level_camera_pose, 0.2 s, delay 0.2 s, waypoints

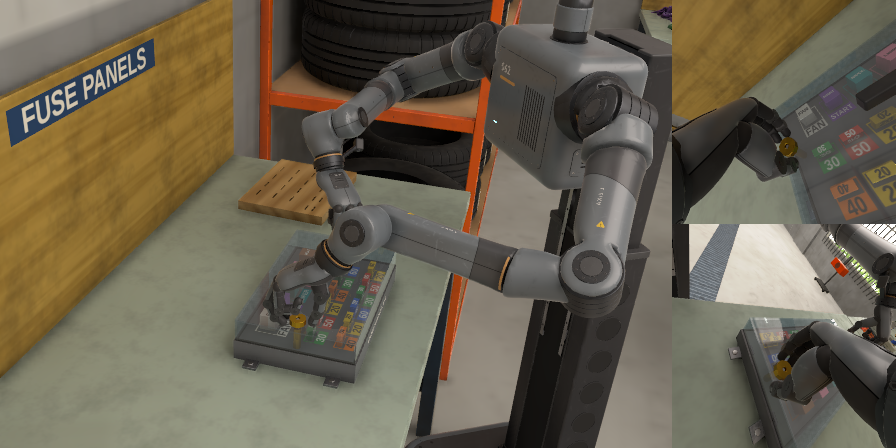R 59 772 1437, -1 100 1, 43 1 -90, 34, tips 17 22 123, 26 72 124, 6 72 124, -13 40 66. L -25 768 1117, 1 100 -1, 98 -1 -20, 34, tips 17 -22 123, 26 -72 125, 6 -72 125, -13 -41 66. Base. Camera 872, 2 46 89, 100 -5 0
R515693609499600501543501410034t500500500i500500500m500500500r500500500 L494692529501600499598499480034t500500500i500500500m500500500r500500500 B500500500

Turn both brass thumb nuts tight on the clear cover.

R515693609499600500596500472025t500503500i500497500m500495500 L493692530501600499582500557020t500494500i499508500m500509500
